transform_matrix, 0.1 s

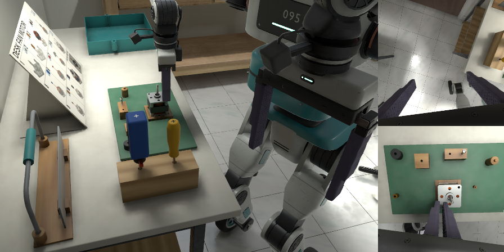R 328 -263 88, 0 0 -100, -57 -82 0, 8. L 505 270 302, 0 0 -100, 0 -100 0, 128. Base. Camera 875 441 652, -54 -59 -61, -75 66 3
right matrix: 0.819 -0.574 0.001 0.328 -0.574 -0.819 -0.004 -0.263 0.003 0.003 -1.000 0.088; gripper: 0.008
left matrix: 1.000 0.000 0.000 0.505 0.000 -1.000 0.000 0.270 0.000 0.000 -1.000 0.302; gripper: 0.128
base: 0.000 0.000 0.000

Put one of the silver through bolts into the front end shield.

right matrix: 0.819 -0.574 0.002 0.328 -0.574 -0.819 -0.005 -0.263 0.004 0.003 -1.000 0.088; gripper: 0.019
left matrix: 1.000 0.001 0.000 0.504 0.001 -1.000 0.000 0.270 0.000 0.000 -1.000 0.302
